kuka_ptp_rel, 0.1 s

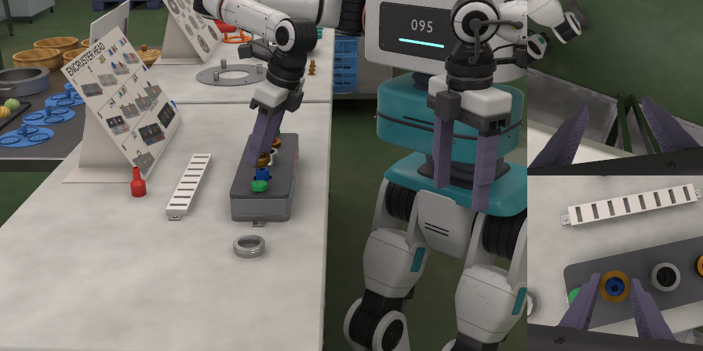R joints 103 37 -100 121 -91 101 -27, 391 -206 111, 11 -33 -94, -94 -33 0, 44. L joints 113 57 -99 115 106 -94 -143, 401 250 173, 1 0 -100, 35 94 0, 80. Torso joints 358. Base. Camera 1261 741 633, -62 -67 -41, -72 69 -4

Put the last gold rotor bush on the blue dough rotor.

R: PTP_REL {A1 -0.47, A2 -0.21, A3 -0.27, A4 0.14, A5 -0.49, A6 -0.28, A7 0.44}
R: GRIP(36.1)
